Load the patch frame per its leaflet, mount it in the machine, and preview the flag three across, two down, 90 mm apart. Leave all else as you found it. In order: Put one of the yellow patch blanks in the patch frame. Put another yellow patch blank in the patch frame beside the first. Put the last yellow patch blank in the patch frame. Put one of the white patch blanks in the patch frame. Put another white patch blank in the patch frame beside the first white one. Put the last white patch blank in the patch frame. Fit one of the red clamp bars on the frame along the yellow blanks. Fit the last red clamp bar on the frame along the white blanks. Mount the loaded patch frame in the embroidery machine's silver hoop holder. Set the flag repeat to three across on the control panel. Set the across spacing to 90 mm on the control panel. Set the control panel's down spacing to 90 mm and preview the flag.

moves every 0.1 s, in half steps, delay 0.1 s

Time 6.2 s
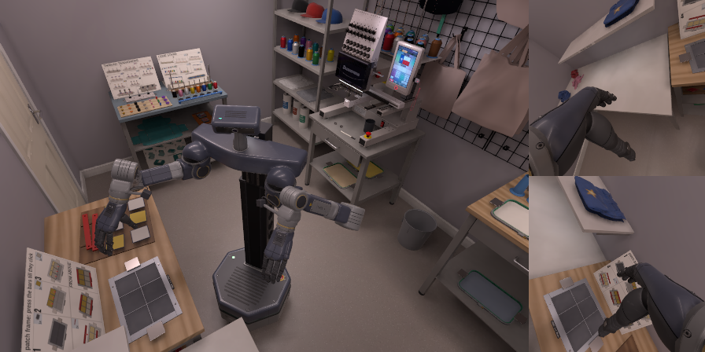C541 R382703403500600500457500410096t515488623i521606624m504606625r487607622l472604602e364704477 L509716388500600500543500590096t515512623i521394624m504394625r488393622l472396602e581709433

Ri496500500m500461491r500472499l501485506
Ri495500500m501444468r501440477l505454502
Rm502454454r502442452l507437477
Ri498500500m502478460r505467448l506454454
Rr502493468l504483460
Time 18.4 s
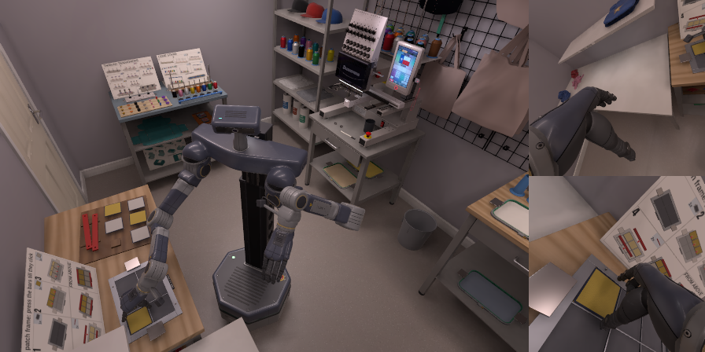C541 R374796383489599505417494444060t515496625i515597626m506545564r490542557l478541552e384760472 L509716388500600500543500590096t515512623i521394624m504394625r488393622l472396602e581709433

Rm500500506r500499505l501497504e538526498
Ri500502499m500500505r500500504l501499503e538526496
Rr500500502l501499503e540522496
R500490502m500500502r500500502e528512493
R500478504i500504499l500500501e510498492
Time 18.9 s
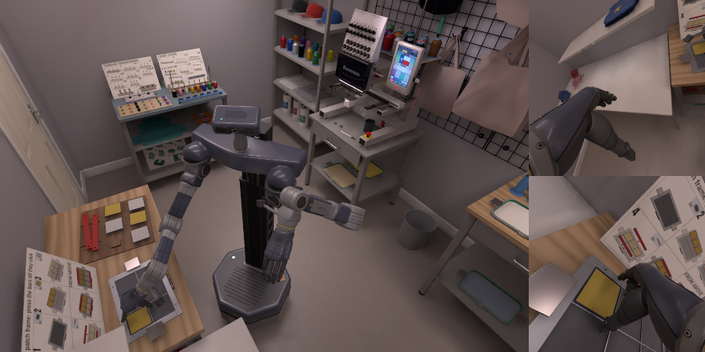C541 R374796383489599505417494444064t515492624i515598626m506544573r490540565l479539558e395768472 L509716388500600500543500590096t515512623i521394624m504394625r488393622l472396602e581709433

R495466518500500500500l500501501
R488460537
R479472565498504498500
R470488591
R465498603500504498500
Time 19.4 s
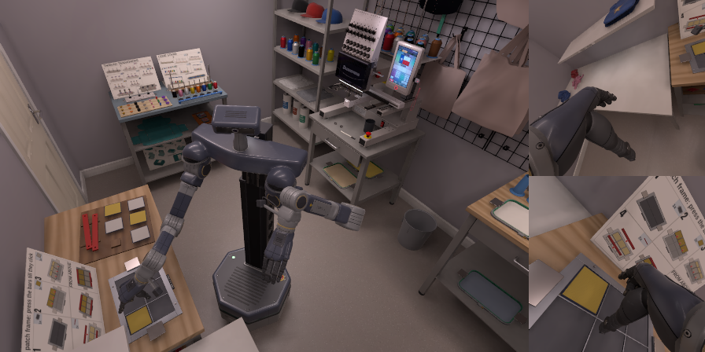C541 R371788394489599504416494445066t515492624i515602625m506544574r490540566l479539559e394774480 L509716388500600500543500590096t515512623i521394624m504394625r488393622l472396602e581709433

R465500604500506498500
R465500604498506498500
R467500605498504498500
R467500607500504498500
R465500604500506498500
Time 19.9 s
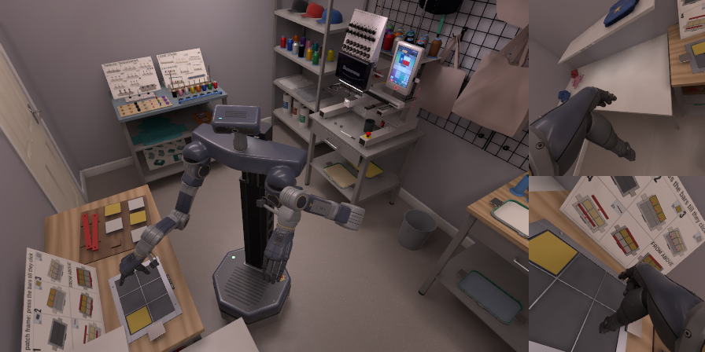C541 R362788423491600503414494449066t515492624i515602625m506544574r490540566l479539559e397785500 L509716388500600500543500590096t515512623i521394624m504394625r488393622l472396602e581709433

R465500604500506498500
R465500604498504498500
R467500605498504498500
R467500603500506498500
R465500603500506498500
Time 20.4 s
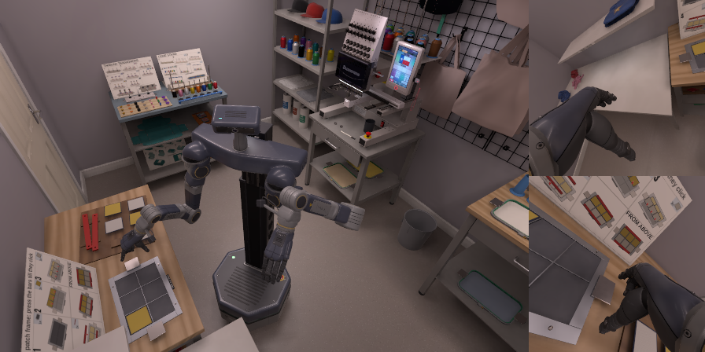C541 R354788449493600502412495453066t515492624i515602625m506544574r490540566l479539559e406790513 L509716388500600500544500590096t515512623i521394624m504394625r488393622l472396602e581709433

R465500604498504498500
R467500605498504500500
R467500605500504500500
R465500604500504498500
R465500604498506498500
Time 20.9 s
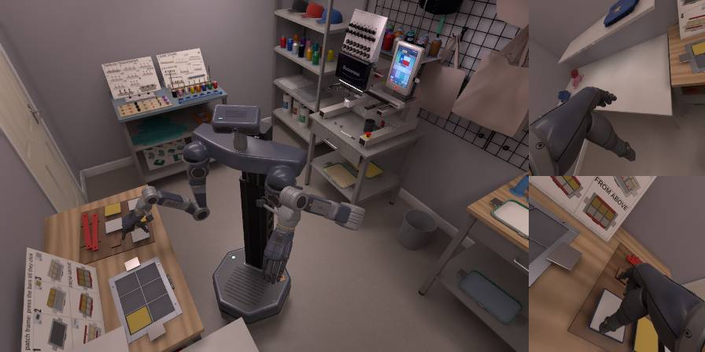C541 R344788478495600501410495457066t515492624i515602625m506544574r490540566l479539559e416792519 L509716388500600500543500590096t515512623i521394624m504394625r488393622l472396602e581709433

R467500603498506498500
R467500603498506498500
R470500595e477498513
R474500581500504498500
R481502559
